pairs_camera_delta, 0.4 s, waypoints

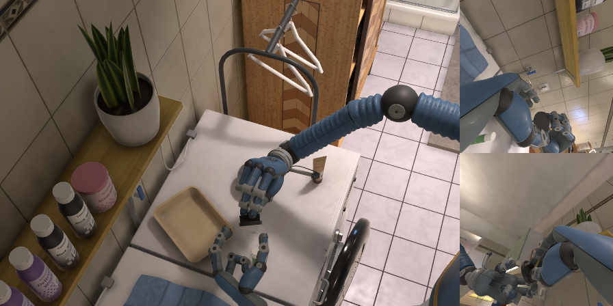R 64 175 1635, -43 85 -31, -29 -46 -84, 3, tips 26 62 196, 42 92 199, 11 91 199, -19 69 90. L 42 250 1603, 24 -89 39, 92 8 -38, 88, tips 27 -18 198, 42 -132 200, 11 -132 200, -18 -65 107. Camera 1728, -7 -57 -82

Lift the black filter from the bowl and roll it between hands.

R: position x=+0 y=-1 z=-1 rotation rx=-0.2 ry=-0.1 rz=+0.1 grip=-3 thumb thumb_x=+1 thumb_y=+8 thumb_z=-2 index index_x=-1 index_y=-5 index_z=-2 middle middle_x=+0 middle_y=-2 middle_z=-1 ring ring_x=+0 ring_y=+0 ring_z=+0 | L: position x=+0 y=-1 z=-1 rotation rx=+0.0 ry=+0.0 rz=-0.1 grip=+1 thumb thumb_x=+0 thumb_y=+0 thumb_z=+0 index index_x=+0 index_y=+0 index_z=+0 middle middle_x=+0 middle_y=+0 middle_z=+0 ring ring_x=+0 ring_y=+0 ring_z=+0
